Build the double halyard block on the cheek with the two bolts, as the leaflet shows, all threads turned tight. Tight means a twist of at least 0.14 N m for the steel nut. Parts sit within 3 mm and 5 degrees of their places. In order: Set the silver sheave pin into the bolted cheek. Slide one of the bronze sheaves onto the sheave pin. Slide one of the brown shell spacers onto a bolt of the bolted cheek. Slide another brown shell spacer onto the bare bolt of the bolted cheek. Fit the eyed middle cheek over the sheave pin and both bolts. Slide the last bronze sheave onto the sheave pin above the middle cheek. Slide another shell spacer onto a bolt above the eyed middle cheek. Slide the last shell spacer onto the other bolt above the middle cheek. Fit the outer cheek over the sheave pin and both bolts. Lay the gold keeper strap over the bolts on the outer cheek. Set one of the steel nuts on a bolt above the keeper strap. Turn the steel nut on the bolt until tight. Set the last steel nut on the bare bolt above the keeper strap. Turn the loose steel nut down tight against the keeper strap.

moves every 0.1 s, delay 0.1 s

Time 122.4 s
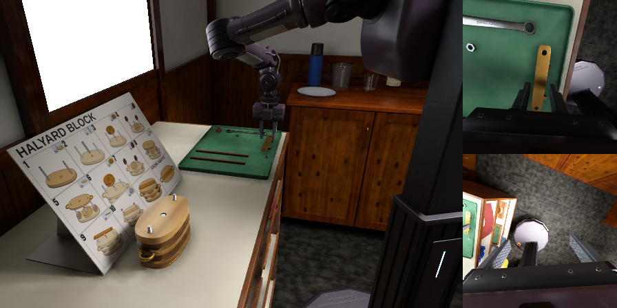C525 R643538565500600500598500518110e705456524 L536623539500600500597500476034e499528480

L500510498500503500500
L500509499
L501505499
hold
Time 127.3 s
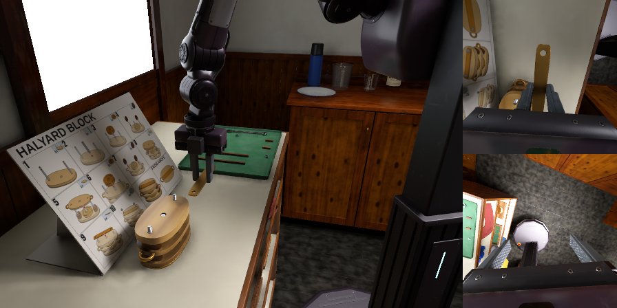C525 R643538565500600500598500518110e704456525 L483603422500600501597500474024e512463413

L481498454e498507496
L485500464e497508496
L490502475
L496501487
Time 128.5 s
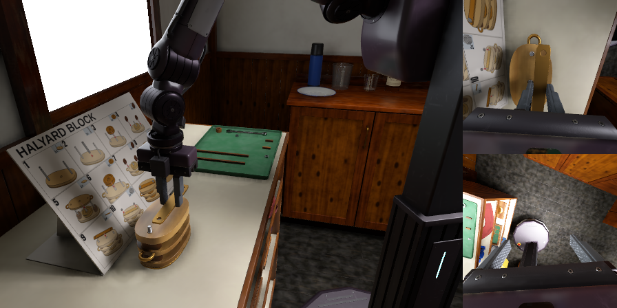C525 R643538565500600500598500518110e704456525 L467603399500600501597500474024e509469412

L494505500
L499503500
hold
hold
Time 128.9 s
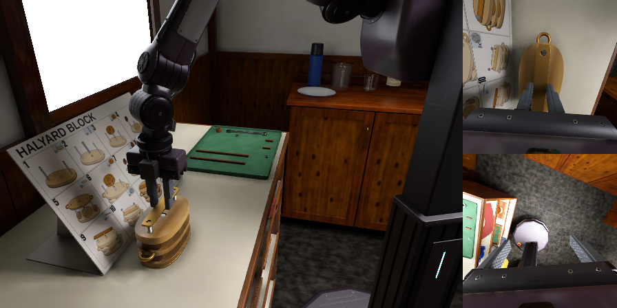C525 R643538565500600500598500518110e705456525 L464605400500600501597500474024e507471412

hold
L502503498
L502506498
L501506499
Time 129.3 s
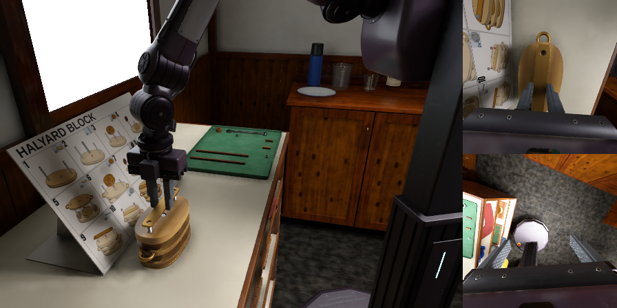C525 R643538565500600500598500518110e704456525 L465606399500600501597500474024e507473412

L501504500
L501502499
L501500499
hold
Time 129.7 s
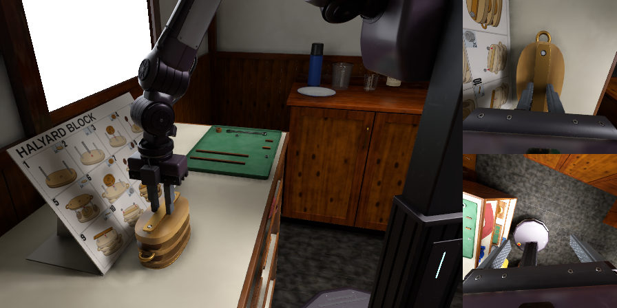C525 R643538565500600500598500518110e704456525 L465608399500600501597500474024e506474412

hold
L501501499
L501504499
L501505500
L502505500
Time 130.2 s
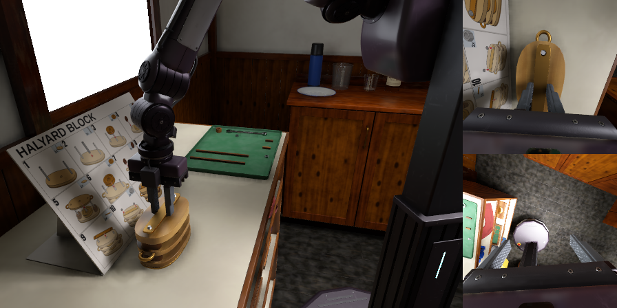C525 R643538565500600500598500518110e704456525 L465609399500600501597500474024e506475412

hold
hold
hold
L501501499500499500510
hold
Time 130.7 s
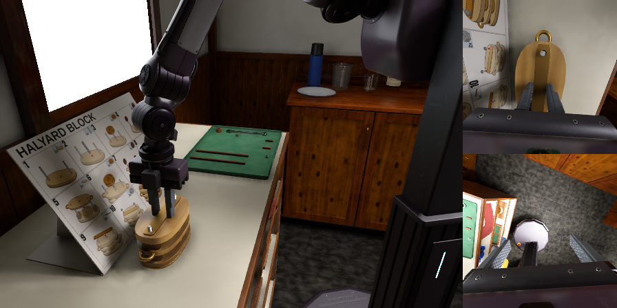C525 R643538565500600500598500518110e704456525 L465610400500600500597500474024e505476412

L501501499500500500500
hold
hold
hold
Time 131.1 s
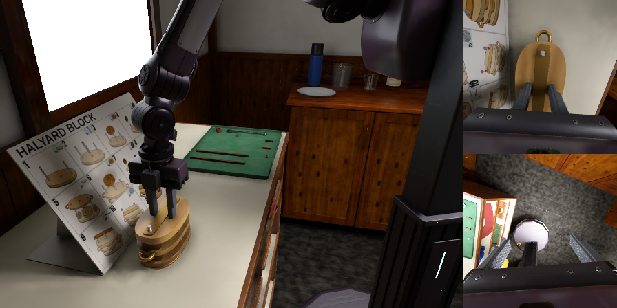C525 R643538565500600500598500518110e704456525 L465610399500600500597500474034e505476412

L501495499
L501486499
L503478506
L507474520500499500500
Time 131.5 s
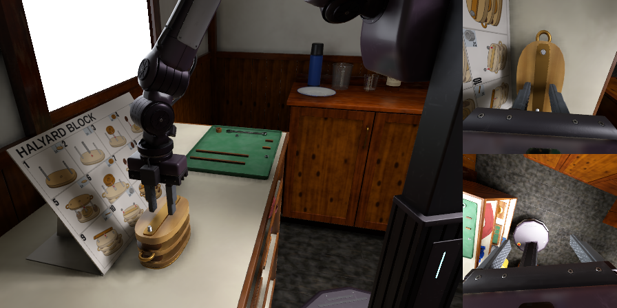C525 R642538565501600500598500518110e704456525 L465605400500600500597500474034e507471412

L511480534500497500500
L513493544500497500500
L514503548500497500500
L514506549501497500500
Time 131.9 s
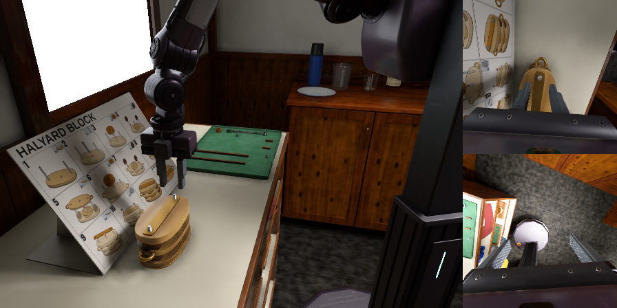C525 R643538565500600500598500518110e704456525 L470601419500600500598500479034e509465414

L514506549501497499490
L515505549500496499500
L515505548500496500500
L515505549500497500500
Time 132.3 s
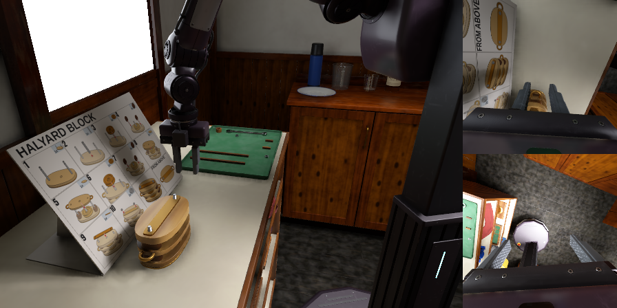C525 R642538565500600500598500518110e704456525 L475603438500600500599500484033e507467416

L515505550500497500500e487518507
L514505550500497500500
L514505549500497500500
L514505548500497500500
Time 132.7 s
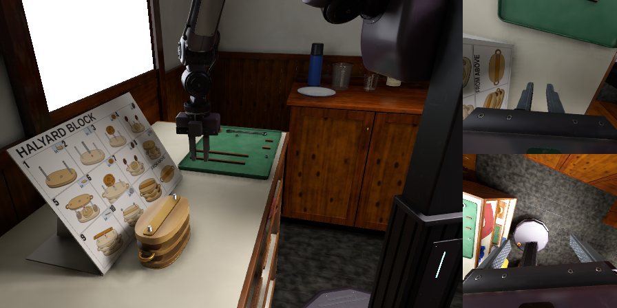C525 R643538565500600500598500518110e705456525 L482606463500600500599500489024e500477421

L515504549501497501500
L515504550501497501500
L515505549500496500500
L514505549500496500500
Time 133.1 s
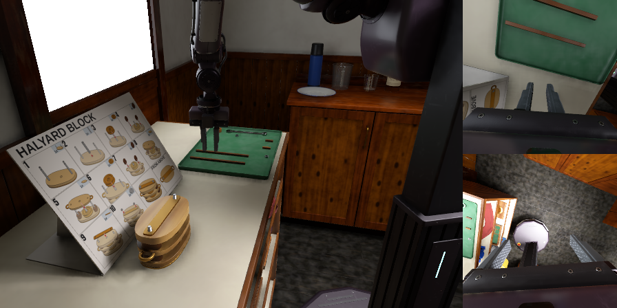C525 R643538565500600500598500518110e705456524 L488609485500600500600500494024e493488430

L514505550500497500500
L515505549500497500500
L515504548500497500500
L515504549500497500500
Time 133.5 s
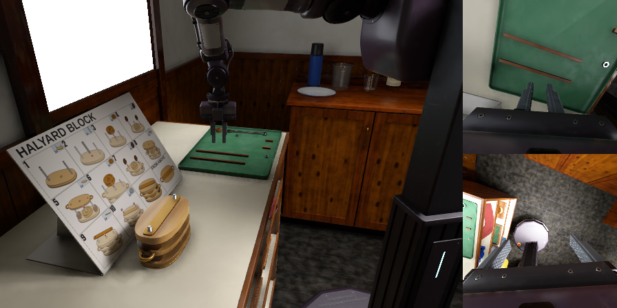C525 R643538565500600500598500518110e705456524 L494611507500600500600500499024e489503444

L515504549500497500500
L515505549500497501500
L515505549500497501500e508526545
L515504549501497500500e511521546
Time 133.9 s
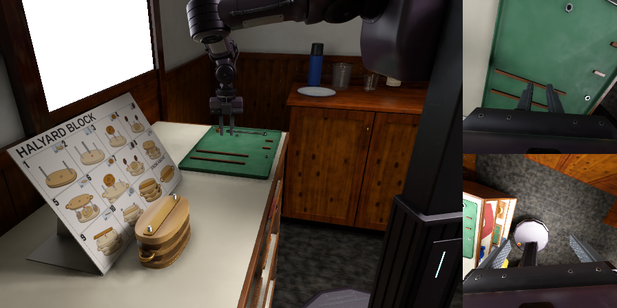C525 R643538565500600500598500518110e705456524 L500614530500600500600500504024e491517462

L514504549501496500500
L514505548500496500500
L514504546500497501500
L513504542500498501500
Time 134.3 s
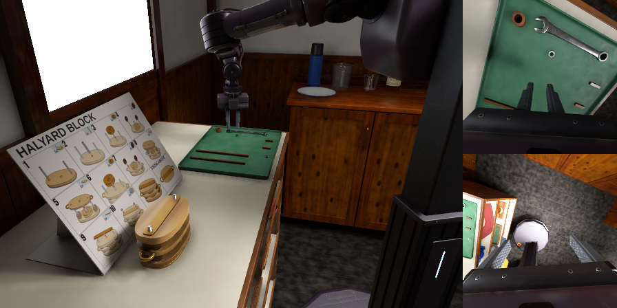C525 R643538565500600500598500518110e705456524 L505616551500600500600500509024e498524482

L510506531501498500500
L506509516
L502508504
L501504499500500501500
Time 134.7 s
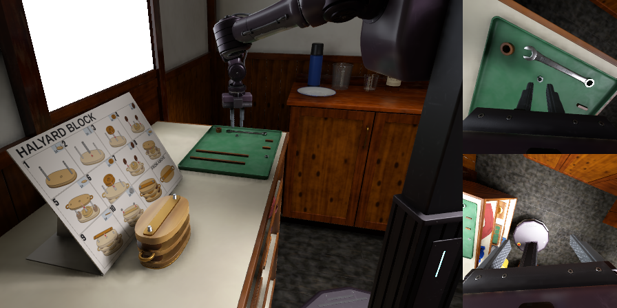C525 R643538565500600500598500518110e705455524 L508620561501600500599499511024e504527490

L500500498
hold
hold
L502505500
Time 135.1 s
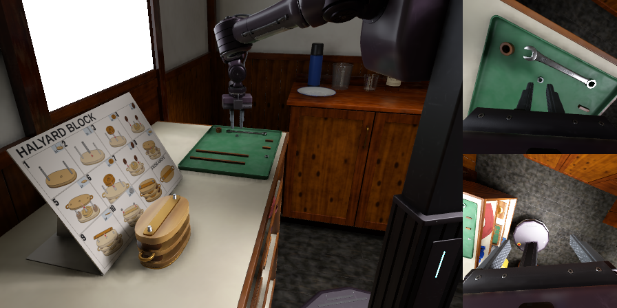C525 R643538565500600500598500518110e705456524 L508620561500600500599500511024e504527491

L502511500
L501516499
L501516499
L501514499
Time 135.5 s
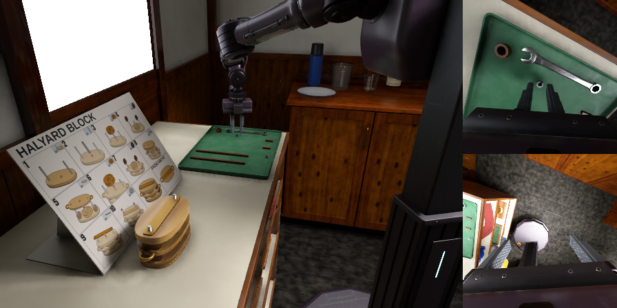C525 R643538565500600500598500518110e705456524 L508627561500600500599500511024e506530492

L501509499
L501503499
hold
L501499499
